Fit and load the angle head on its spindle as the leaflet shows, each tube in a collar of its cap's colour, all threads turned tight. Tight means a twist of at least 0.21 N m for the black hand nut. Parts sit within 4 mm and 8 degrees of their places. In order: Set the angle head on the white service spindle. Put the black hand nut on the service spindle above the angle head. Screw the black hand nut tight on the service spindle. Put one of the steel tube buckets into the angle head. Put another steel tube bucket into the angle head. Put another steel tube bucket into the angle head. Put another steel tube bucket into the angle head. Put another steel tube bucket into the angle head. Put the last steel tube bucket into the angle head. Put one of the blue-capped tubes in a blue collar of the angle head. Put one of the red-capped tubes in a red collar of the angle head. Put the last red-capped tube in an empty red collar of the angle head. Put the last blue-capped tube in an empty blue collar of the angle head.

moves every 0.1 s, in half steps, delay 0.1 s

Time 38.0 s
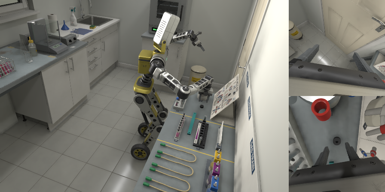C533 R643757646500600500598500479052e587707602 L663695804569571514519500402110e572690832

hold
R500502500
hold
hold
R500510500500500500496
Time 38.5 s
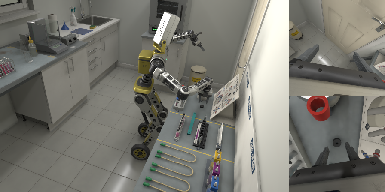C533 R643760647500600500598500479052e586709602 L663695804569571514519500402110e572690832

R500522500
R500536502
R500542502
R500536500500502500500
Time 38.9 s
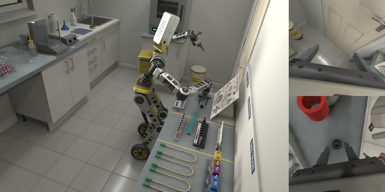C533 R643767647500600500598500479048e586712603 L663695804569571514519500402110e572690832

R500526500
hold
R500502500
R500500498500500500460
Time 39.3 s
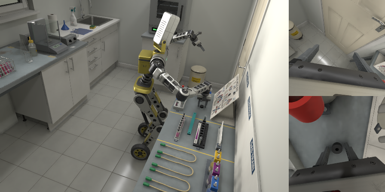C533 R643770647500600500598500478048e585713603 L663695804569571514519500402110e572690832

R500500500500500500460
R500500500500500500469
hold
R500498500
R500486500
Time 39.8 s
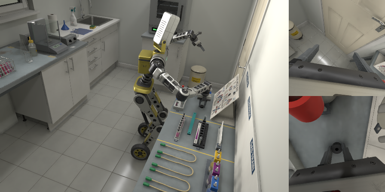C533 R643770647500600500598500478031e585713603 L663695804569571514519500402110e572690832

R500470500500498500500
R500454500500488500500
R500444500500476500500
R500444500500468500500
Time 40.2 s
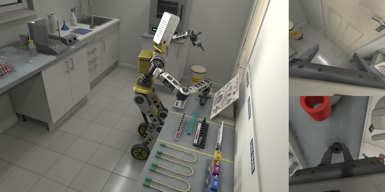C533 R643763647500600500599500484031e586711602 L663695804569571514519500402110e572690832

R500448500500466500500
R502454500500464500500
R500458500500464500500
R500462502500464500500
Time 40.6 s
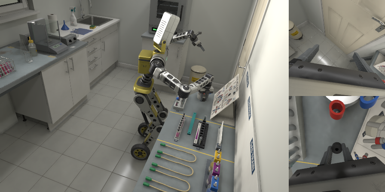C533 R643752647500600500599500511031e587705601 L663695804569571514519500402110e572690832

R502464504500464500500
R504466510500464502500
R504470516500464502500
R505472520500464500500
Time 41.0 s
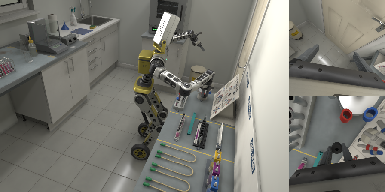C533 R644743649499600500591500541031e590700602 L663695804569571514519500402110e572690832

R503476520500464500500
R505478522500464500500
R507480524500464500500
R505482526500464500500
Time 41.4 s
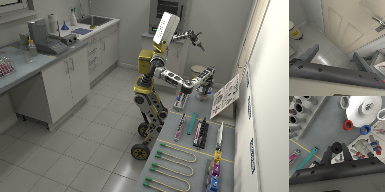C533 R645738653499600500578500562031e592698605 L663695804569571514519500402110e572690832

R505482528500464498500e516472514
R507484526500464498500e514470512
R507484528500464500500
R507488528500464500500
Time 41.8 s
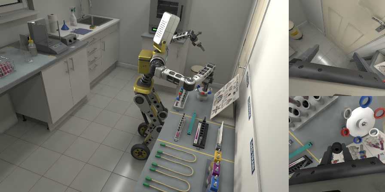C533 R646735659500600500558500582031e596693608 L663695804569571514519500402110e572690832

R507488530500464500500
R507488530500464500500
R507490532500464500500
R507492532500464500500
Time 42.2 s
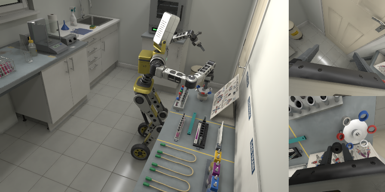C533 R648732667500600500529500596031e600690615 L663695804569571514519500402110e572690832

R509492534500464500500
R509492536500464500500
R509496538500464500500
R509500540502464500500
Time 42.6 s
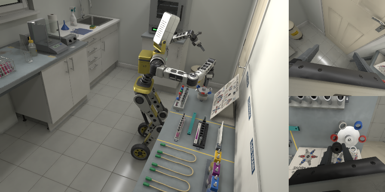C533 R649730674500600500505500600031e603689620 L663695804569571514519500402110e572690832

R511504542502464498500
R511514540500466498500
R509524536498470500500
R505530524500478500500
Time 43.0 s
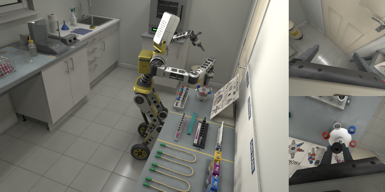C533 R652732683500600500478500598031e606689627 L663695804569571514519500402110e572690832

R502528510502488500500
R500516502
hold
hold
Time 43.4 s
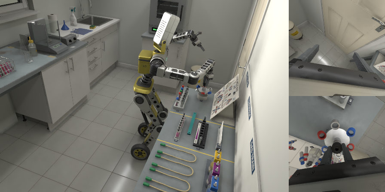C533 R652737685500600501471499596031e606691630 L663695804569571514519500402110e572690832

hold
R500502500498500500500
R500506500
R500510502
R500510500
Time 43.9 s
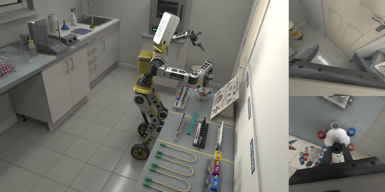C533 R652738685500600500471500596031e606691630 L663695804569571514519500402110e572690832

R500512500
R500512500
R500512500
R500510500
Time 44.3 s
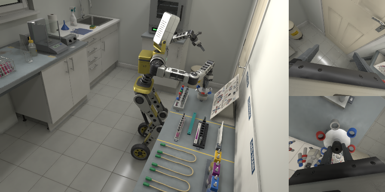C533 R652741685500600500471500596031e606693630 L663695804569571514519500402110e572690832

hold
hold
R500502500500544500500
R500502500500590500500
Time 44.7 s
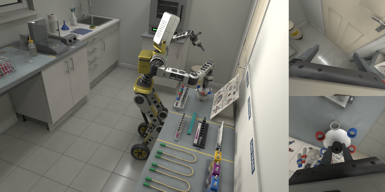C533 R652741685500600500475500597031e606693630 L663695804569571514519500402110e572690832

R500502500500606500500
R500502500500606500500
R500502500500606500500e498512500
R500502500500606500500
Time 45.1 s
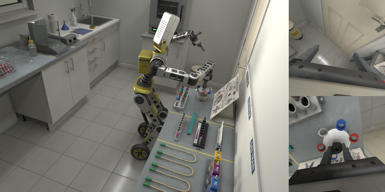C533 R652741685500600500551500586031e606694630 L663695804569571514519500402110e572690832

R500502500500608500500
R500502500498608500500
R500502500498606500500
R500502500500606500500e498514502
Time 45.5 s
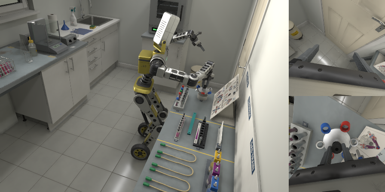C533 R652741685500600500598500522031e606696631 L663695804569571514519500402110e572691832

R500502500500606500500
R500502500498606500500
R500502500500606500500
R500502500500602500500
